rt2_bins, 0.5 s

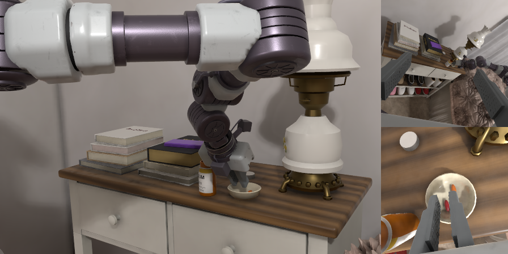R 386 -630 849, 44 -44 -78, -71 -70 0, 16. L 487 88 1217, 25 -94 -22, -85 -32 42, 104. Camera -472 -356 1145, 97 -18 -17, -18 -98 -3

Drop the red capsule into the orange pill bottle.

0 126 126 116 129 129 128 217 128 128 128 128 128 128 0
